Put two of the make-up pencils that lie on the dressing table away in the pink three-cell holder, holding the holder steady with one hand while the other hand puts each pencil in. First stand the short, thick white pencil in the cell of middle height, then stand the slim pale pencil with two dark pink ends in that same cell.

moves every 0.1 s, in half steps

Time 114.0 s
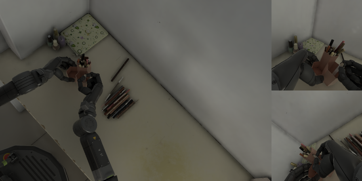C568 R493777364448521583585507552000t518536606i519556608m507544568r490541560l479541554e523772239 L479788371574567500500500400048t515488624i521426625m504425626r487429622l472429609e382801325

R505508497
R501504499
hold
hold
hold
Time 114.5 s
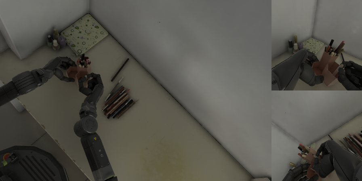C568 R493778364448521583585507552000t518536606i519556608m507544568r490541560l479541554e523773238 L479788371574567500500500400048t515488624i521426625m504425626r487429622l472429609e382801325

Rt500501500i500499500
Rt500499500i500501500
Rt500498500i500502500
Rt500497500i500503500
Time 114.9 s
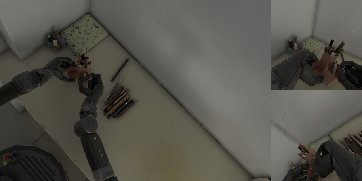C568 R493778364448521583585507552001t518534606i519557608m507544568r490541560l479541554e523773238 L479788371574567500500500400048t515488624i521426625m504425626r487429622l472429609e382801325

Rt500499500i499504500m500500503r500500502l500500502
Rm500500504r500498503l500499504
Rm499500504r500499504
R500498497m499500503r500499503l500499503
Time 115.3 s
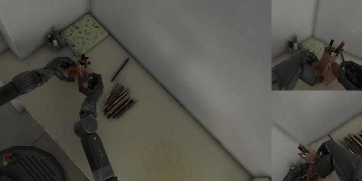C568 R493778364448521583585507552003t518534606i518561608m506544572r490540564l479540558e523773238 L479788371574567500500500400048t515488624i521426625m504425626r487429622l472429609e382801325

R502496491
R508496485r500500502
R517492478500498497500m500500501e519482479
R528490471500496494500e527472470
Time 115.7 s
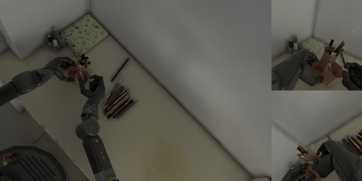C568 R495777361447521582585506553003t518534606i518561608m506543574r490540566l478539559e524772236 L479788371574567500500500400048t515488624i521426625m504425626r487429622l472429609e382801325

R546488469501490490500e536458463
R563490471501486484500
R582486477500480476500
R590488481498476472500
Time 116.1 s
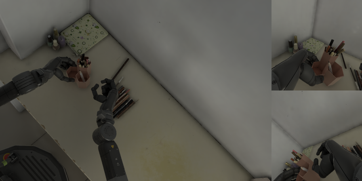C568 R509776356442528576579496561003t518534606i518561608m506543574r490540566l478539559e532762229 L479788371574567500500500400048t515488624i521426625m504425626r487429622l472429609e382801325

R597486482500474470500
R597486482500476470500
R597486482500476467500
R591486482500474467500
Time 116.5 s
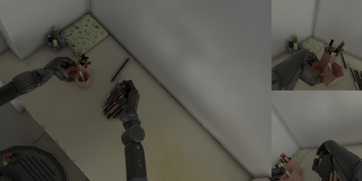C568 R525774353437539567567482572003t518534606i518561608m506543574r490540566l478539559e539745227 L479788371574567500500500400048t515488624i521426625m504425626r487429622l472429609e382801325

R577490486498474469500
R559494491498474469500e504468525
R535500497498474469500e500482530
R516504501498476469500
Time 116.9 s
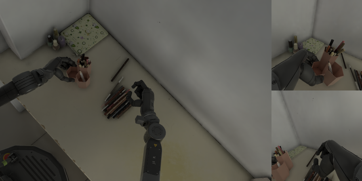C568 R539774351436555554545469584003t518534606i518561608m506543574r490540566l478539559e540737231 L479788371574567500500500400048t515488624i521426625m504425626r487429622l472429609e382801325

R502504504500474467500
R497506506500474467500
R495506506500474470500
R495508506500476470500
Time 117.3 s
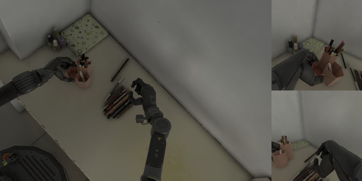C568 R539776351441568543522462590003t518534606i518561608m506543574r490540566l478539559e540735237 L479788371574567500500500400048t515488624i521426625m504425626r487429622l472429609e382801325

R495508506500476470500
R495506506500474467500
R495506506500474467500
R495508506498474469500
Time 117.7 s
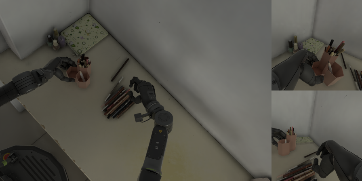C568 R539779352450580534498460592003t518534606i518561608m506543574r490540566l478539559e538733244 L479788371574567500500500400048t515488624i521426625m504425626r487429622l472429609e382801325

R495508503500476470500
R495506503500476470500
R493508505500474467500
R495508506500474467500
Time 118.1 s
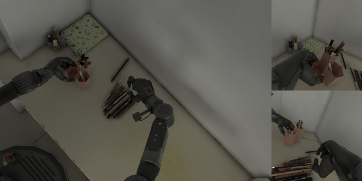C568 R538781353463589526474463589003t518534606i518561608m506543574r490540566l478539559e536731250 L479788371574567500500500400048t515488624i521426625m504425626r487429622l472429609e382801325

R493508505500474470500
R495508503500476470500
R495508503498476469500
R493508505500474467500
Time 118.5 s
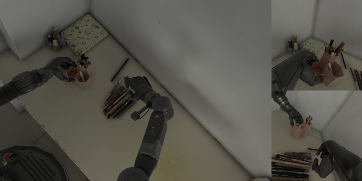C568 R538784354478595521452471583003t518534606i518561608m506543574r490540566l478539559e534729256 L479788371574567500500500400048t515488624i521426625m504425626r487429622l472429609e382801325

R492508503500474467500
R492510503500476470500
R495512503500478473500
R496516504499480475500
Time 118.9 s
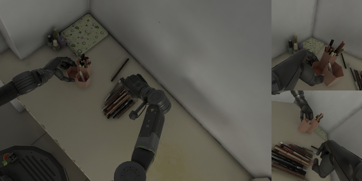C568 R538787355494598519434482573003t518534606i518561608m506543574r490540566l478539559e532727260 L479788371574567500500500400048t515488624i521426625m504425626r487429622l472429609e382801325

R502522507499484480500
R506528508501490487500
R507532507
R506526505
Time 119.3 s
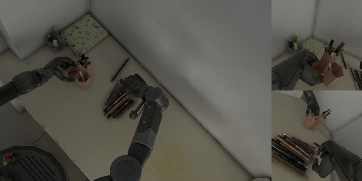C568 R539792356501598519429488569003t518534606i518561608m506543574r490540566l478539559e529729264 L479788371574567500500500400048t515488624i521426625m504425626r487429622l472429609e382801325

R503514503500500500500
hold
R500498500
hold
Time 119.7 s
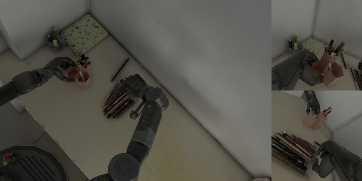C568 R540794357501598518429488569003t518534606i518561608m506543574r490540566l478539559e528731266 L479788371574567500500500400048t515488624i521426625m504425626r487429622l472429609e382801325

hold
hold
R497502497
R497508497
R498514496
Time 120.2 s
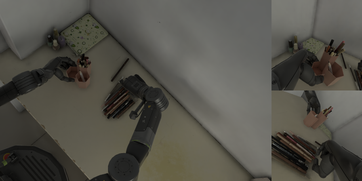C568 R540795357501598518429488569003t518534606i518561608m506543574r490540566l478539559e528732266 L479788371574567500500500400048t515488624i521426625m504425626r487429622l472429609e382801325

R500516497
R499514499
R497508500
R499502499
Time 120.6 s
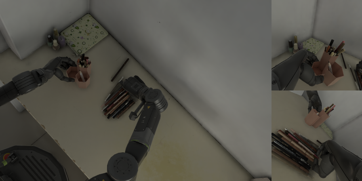C568 R540798357501598518429488569003t518534606i518561608m506543574r490540566l478539559e527734267 L479788371574567500500500400048t515488624i521426625m504425626r487429622l472429609e382801325

hold
hold
hold
hold
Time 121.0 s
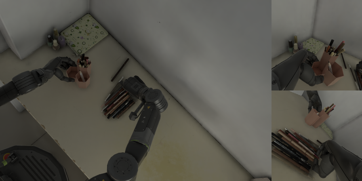C568 R540798357501598519429488569003t518534606i518561608m506543574r490540566l478539559e527734267 L479788371574567500500500400048t515488624i521426625m504425626r487429622l472429609e382801325

Rt499504500i500495500
hold
Ri501495500
Ri501495500
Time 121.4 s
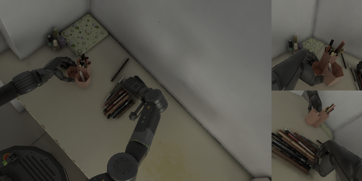C568 R540798357501598519429487569000t517537607i519556608m506543574r490540566l478539559e527734267 L479788371574567500500500400048t515488624i521426625m504425626r487429622l472429609e382801325

Rt501501500i501495500
Rt501499499i500499499r500500499
Rm500500498r500500498l500500498
R499494499t500503498i500498498m500500497r500500497
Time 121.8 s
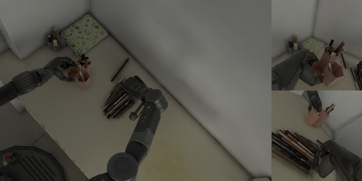C568 R540798357501598518429488569000t518536606i519555608m506543573r491540565l478539558e527734267 L479788371574567500500500400048t515488624i521426625m504425626r487429622l472429609e382801325

R499488499t500503499i500497499m500500497l501500498
R499480499m500500497r500501498l501501498
R497476497
R496470496r499501499
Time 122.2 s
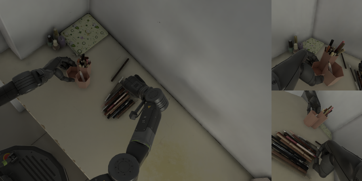C568 R539795357501598518429488569000t518537606i519554608m506544570r491541562l479540556e528732266 L479788371574567500500500400048t515488624i521426625m504425626r487429622l472429609e382801325

R495462493
R494452492
R491442492
R488436489
